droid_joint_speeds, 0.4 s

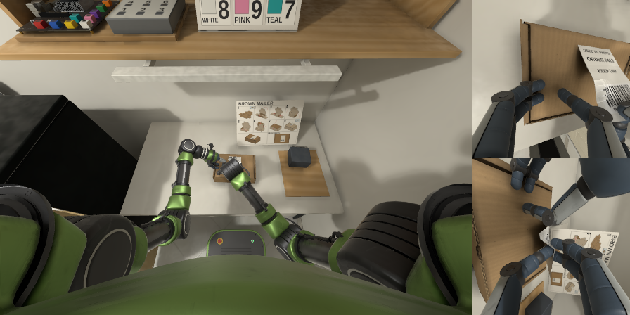R joints -39 0 104 -12 -95 30, 514 14 158, 81 3 -59, 58 15 80, 0, tips 0 -5 144, 12 7 146, -12 6 146. L joints 2 8 83 60 -93 87, 521 94 100, 4 -35 -94, -5 -94 34, 19, tips 0 18 146, 12 -18 147, -12 -18 147. Torso joints 735. Base. Head 0 60. Camera 98 -1 925, 50 0 -87, 0 -100 0

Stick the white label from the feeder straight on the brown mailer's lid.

[-0.07, -0.09, -0.06, -0.01, 0.13, 0.09, 1.00, 0.000, 0.000, 0.000, 0.000, 0.000, 0.000, 0.000, 0.000, 0.000, 0.00, 0.00, 0.00, 0.00, 0.00, 0.00, 0.74, 0.000, 0.000, 0.000, 0.000, 0.003, -0.001, 0.000, 0.000, 0.000, 0.000, 0.000, 0.000, 0.000, 0.00, 0.00]
